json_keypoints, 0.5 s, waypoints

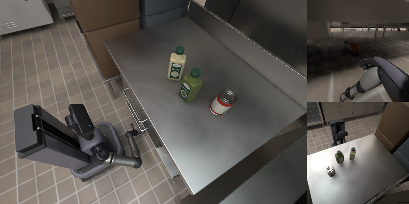R 490 3 78, 52 52 -67, 73 -68 3, 81, tips 12 -11 103, 18 88 104, 4 89 105, -10 89 102. Camera 296 -507 1495, 27 45 -85, 87 -49 2
{"arm": {"points": [427.6, -59.8, 159.0, 453.1, 37.5, 76.4, 526.6, -31.1, 79.5], "thumb": [12.2, -10.5, 103.2], "index": [17.6, 87.9, 104.4], "middle": [3.6, 88.9, 105.1], "ring": [-10.4, 88.6, 102.3]}}

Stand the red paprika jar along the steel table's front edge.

{"arm": {"points": [522.6, -151.2, 112.7, 591.2, -56.9, 55.0, 640.5, -144.6, 58.0], "thumb": [12.3, -10.1, 103.4], "index": [17.6, 89.0, 104.1], "middle": [3.6, 89.4, 104.9], "ring": [-10.4, 89.9, 101.9]}}
